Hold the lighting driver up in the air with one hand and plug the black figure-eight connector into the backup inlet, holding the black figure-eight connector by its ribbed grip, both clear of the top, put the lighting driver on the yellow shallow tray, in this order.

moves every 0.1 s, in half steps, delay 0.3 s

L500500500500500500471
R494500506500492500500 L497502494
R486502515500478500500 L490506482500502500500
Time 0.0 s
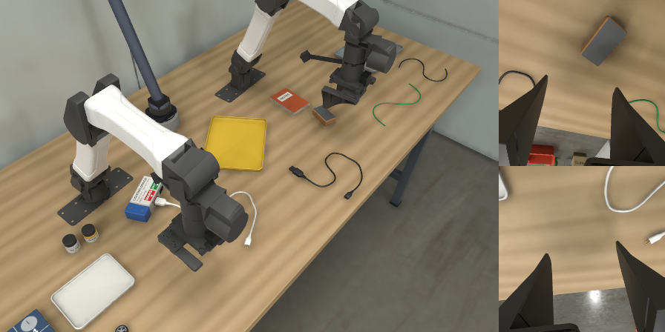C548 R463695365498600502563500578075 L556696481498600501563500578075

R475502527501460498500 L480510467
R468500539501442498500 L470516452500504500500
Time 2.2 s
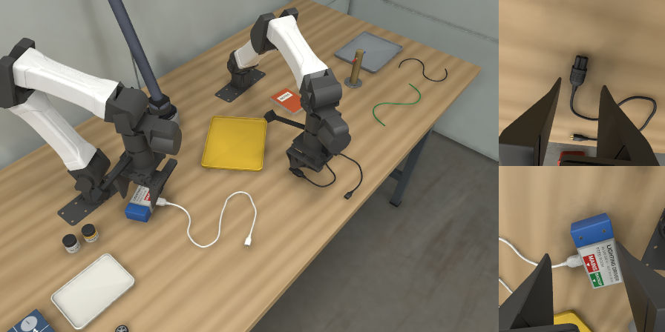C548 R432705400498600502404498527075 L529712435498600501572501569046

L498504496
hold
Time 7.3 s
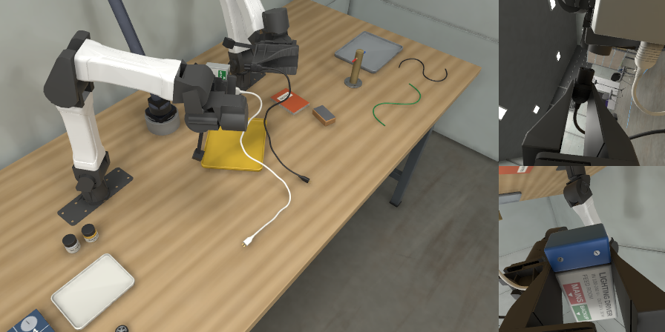C548 R479667448515525596401501515055 L502648447482475405501597474019

hold
hold
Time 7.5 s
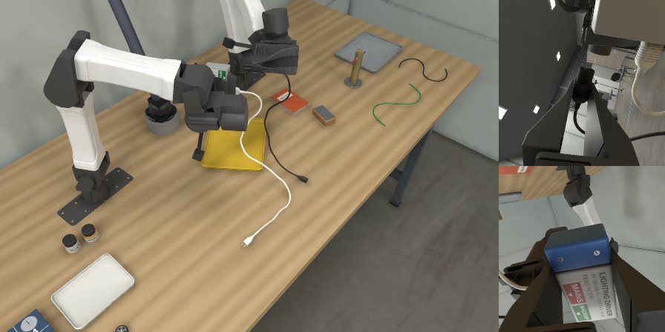C548 R479667448515525596401501515055 L502648447482475405501597474019

hold
hold
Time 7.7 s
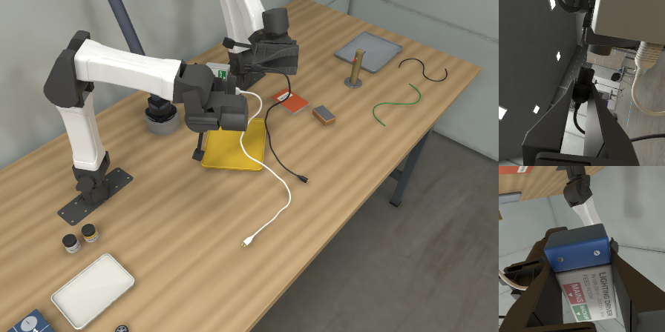C548 R479667448515525596401501515055 L502648447482475405501597474019

hold
hold
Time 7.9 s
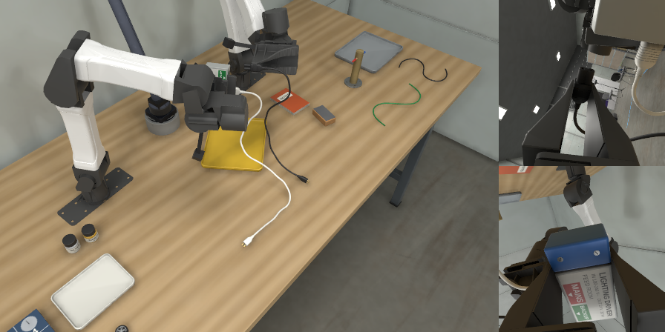C548 R479667448515525596401501515055 L502648447482475405501597474019

hold
L494504499499498502500
L490510494500498504500
L484516491500496507500
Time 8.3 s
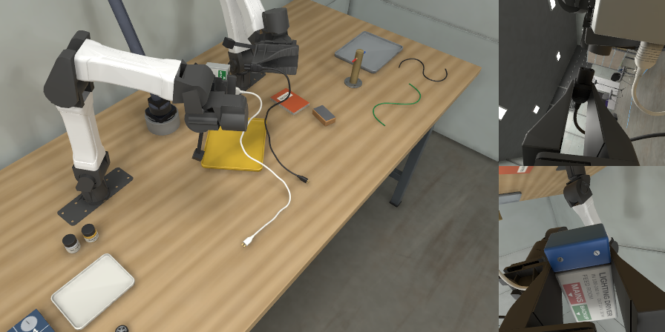C548 R479667448515525596401501515055 L502648447482475405501597474019

L479518488499494509500
L475518488499494509500
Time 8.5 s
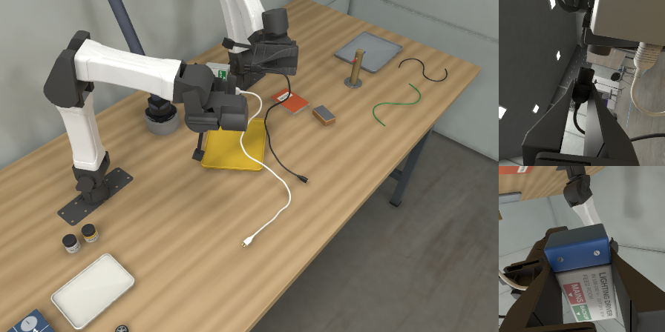C548 R479667448515525596401501515055 L501648446483475405500597475019

L473516491500496507500
L475510495500498504500
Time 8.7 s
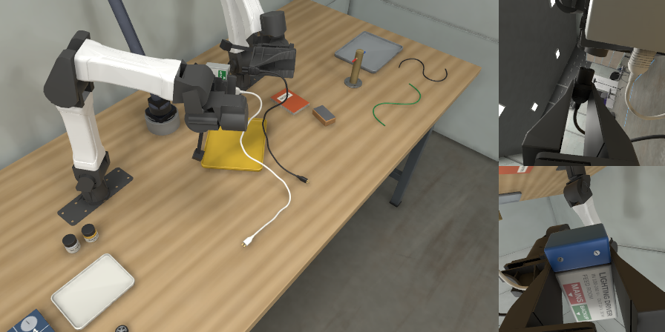C548 R479667448515525596401501515055 L499650445485475404498597475019

L478504498
L484500500
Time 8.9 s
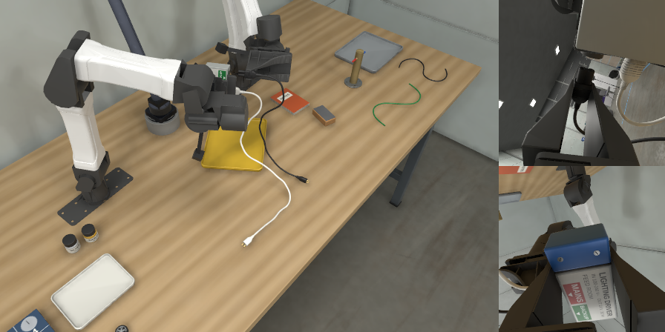C548 R479667448515525596401501515055 L497652444487475404495597475019

L489496503
hold
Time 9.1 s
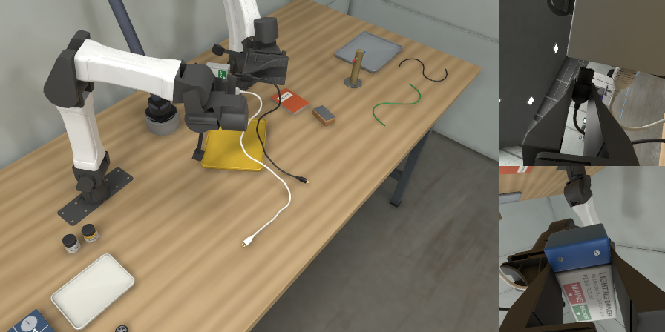C548 R479667448515525596401501515055 L495653444487475404494597476019

L496496502
hold
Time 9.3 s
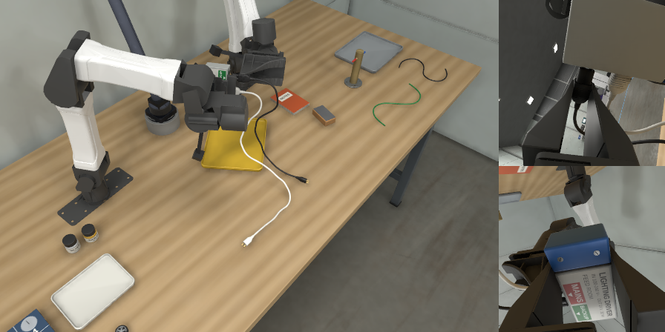C548 R479667448515525596401501515055 L494653444487475404494597476019

hold
hold
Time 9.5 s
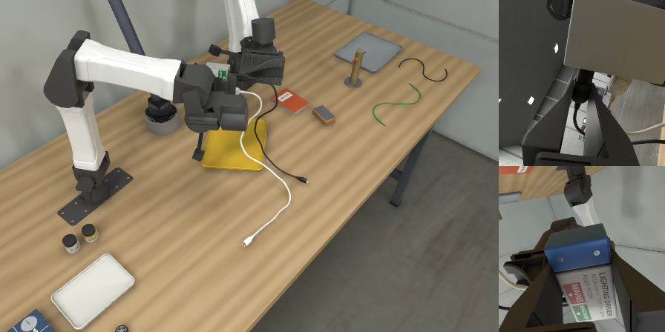C548 R479666448515525596401501515055 L494652444487475404494597475019

hold
hold
L496498502
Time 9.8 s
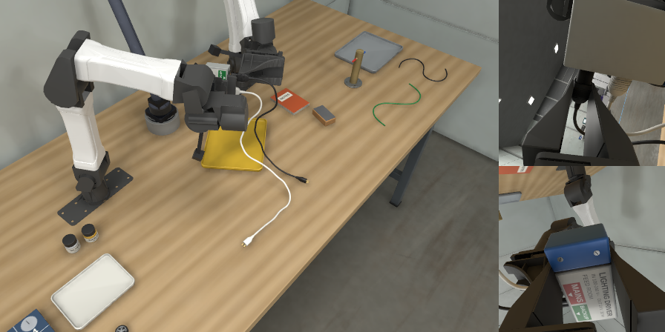C548 R479666448515525596401501515055 L494652444487475404494597475019

L492498502499498497500
L491498504
L489498503
R507480504 L484498504498502499500
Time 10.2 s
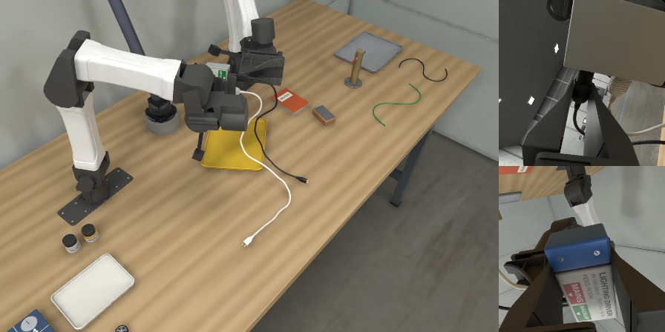C548 R479666448515525596401501515055 L493652444487475404495597475019

R511482502507500492500 L477498507498506496500
R514482499507502492500 L469498510499512495500
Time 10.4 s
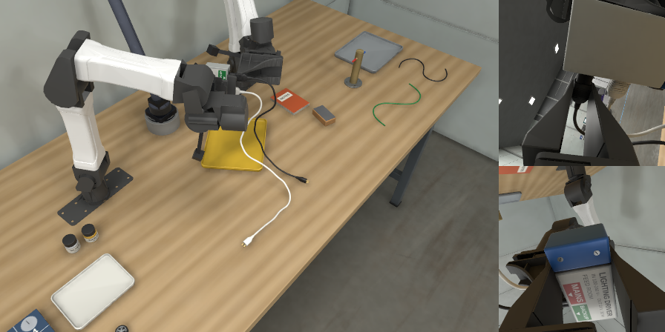C548 R479666448515525596401501515055 L493652444487475404495597475019

R520484498 L457496514497518494500
R526486495506504490500 L447496520497524494500
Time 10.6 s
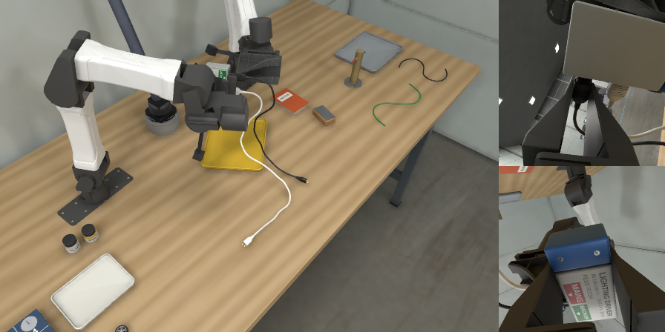C548 R479667448515525596401502515055 L492652444487474404496597475019

R530486492504504489500 L437496524496528491500
R533486491504504486500 L437496524
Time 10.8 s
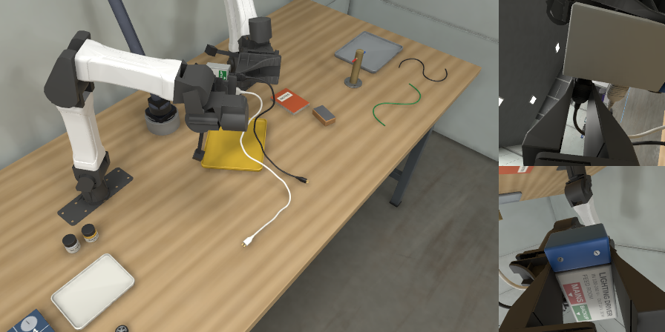C548 R479667448515525596401501515055 L491652444487474404496597475019

L440496523494528490500
hold
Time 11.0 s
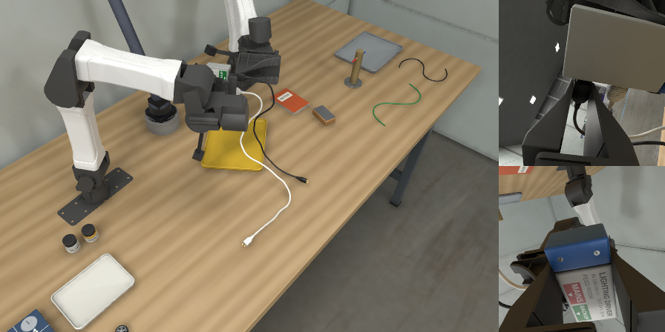C548 R479667447515525596401500516055 L491652445487474404496597475019

hold
R538488487503504483500 L423494532494538487500
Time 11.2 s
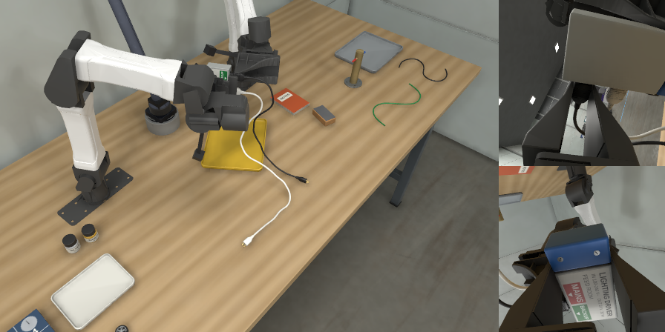C548 R479667447516525596401500516055 L491652445487475404496597475019

R548490482501506482500 L405494539492546486500
R555492477501506479500 L389494546491554483500
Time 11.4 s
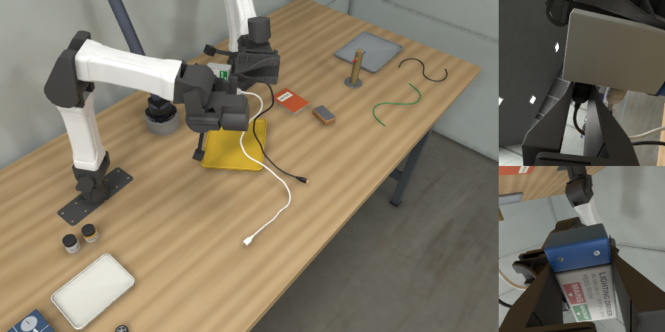C548 R479667447515525596401500516055 L491652445487474404496597475019

R565492473498508476500 L373494555491562481500
R574494469497510473500 L357496562491570476500
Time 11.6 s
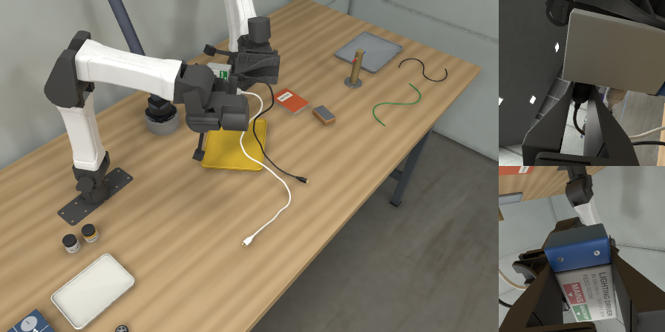C548 R480667447516525596401500516055 L490652445487474404496597475019

R581496464497510470500 L342498572490576473500
R590496458496512467500 L327500581488586472500
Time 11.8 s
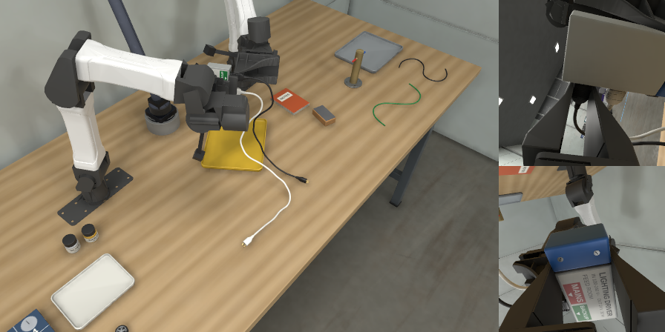C548 R480667447515525596401501516055 L490652445486474405496597474019

R596498455495512465500 L316500591488592470500
R596498455 L318502592488592470500
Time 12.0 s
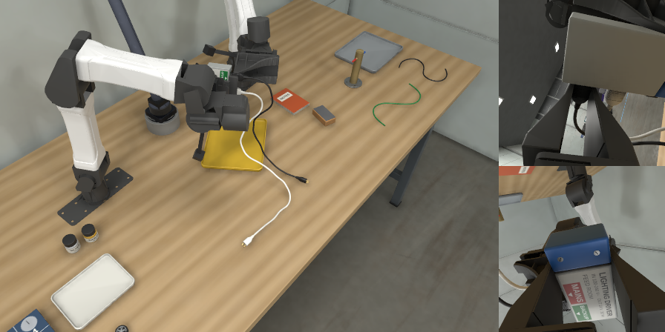C548 R480667447516525595401500516055 L489652445486474405496597474019

R594498455 L322502590
R586498460497512470500 L337504580491586472500
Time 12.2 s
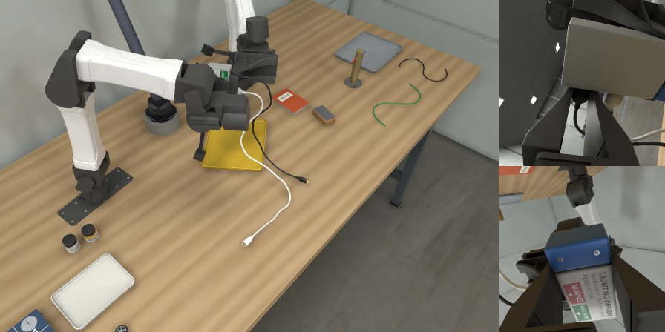C548 R480667447516526595401502516055 L488651445486473405496596474019

R578496467498510471500 L352502571492578474500
R568494471501510475500 L367502561493570477500
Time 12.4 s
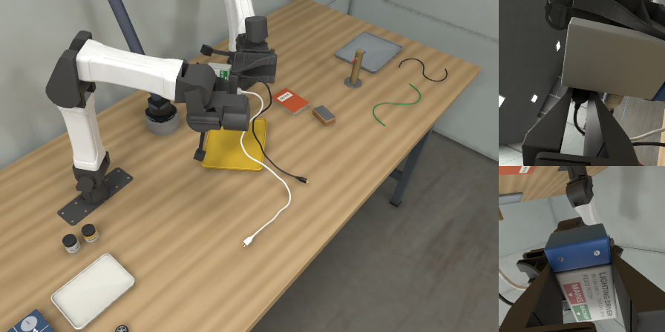C548 R480667447515526595401501516055 L488651445487473405496596473019

R560492477502508478500 L382502551495562481500
R550490483502508480500 L399500541495554485500
R539488488505506484500 L416500532495544488500
R530486492505504487500 L435500524497536489500
R520484498506502490500 L453500517498526492500
